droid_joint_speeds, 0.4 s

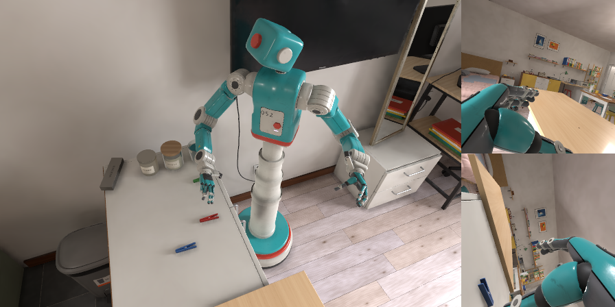R joints 17 39 -36 96 -10 -2 24, 412 -111 102, 76 13 -64, 43 64 64, 63, tips 10 -8 81, 16 69 82, 4 70 83, -6 27 44, -14 25 40. L joints -28 28 39 126 60 -19 51, 308 312 234, 85 -48 -23, -53 -79 -30, 63, tips 10 8 81, 14 -69 82, 3 -70 83, -8 -70 80, -19 -69 68. Torso joints 401. Camera 906 210 899, -65 -30 -70, -41 91 -1

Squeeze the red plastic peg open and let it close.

[-0.01, 0.02, 0.04, 0.07, 0.37, -0.05, -0.36, 0.00, 0.000, 0.000, 0.000, 0.000, 0.000, 0.000, 0.000, 0.000, 0.000, 0.000, 0.000, 0.000, 0.000, 0.000, 0.000, 0.03, -0.02, 0.05, 0.04, 0.01, -0.07, 0.01, 0.00, 0.000, 0.000, 0.000, 0.000, 0.000, 0.000, 0.000, 0.000, 0.000, 0.000, 0.000, 0.000, 0.000, 0.000, 0.000, -0.046]
